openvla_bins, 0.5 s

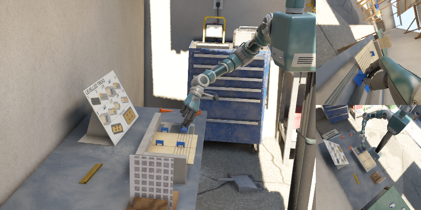R 128 86 1903, -49 86 18, 3 22 -97, 0, tips 15 40 125, 24 54 125, 6 50 125, -10 43 56, -22 42 51. Base. Camera 809, 1 -95 -32

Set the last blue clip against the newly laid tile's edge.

126 141 126 144 123 123 0 128 128 128 128 128 128 128 128 128 128 128 128 128 128 128 128 128 128
